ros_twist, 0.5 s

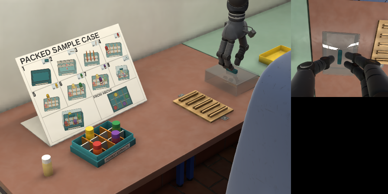R 759 -308 92, 0 0 -100, -21 98 0, 28, tips 0 -26 176, 15 25 178, -15 25 178. Camera -566 768 916, 77 -40 -50, -47 -88 -2

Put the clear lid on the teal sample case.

twist: {linear: {x: 0.001, y: 0.000, z: -0.032}, angular: {x: 0.00, y: 0.00, z: 0.00}}
gripper: {position: 0.029}
thumb: {thumb_x: 0.000, thumb_y: 0.000, thumb_z: 0.000}
index: {index_x: 0.000, index_y: 0.000, index_z: 0.000}
middle: {middle_x: 0.000, middle_y: 0.000, middle_z: 0.000}
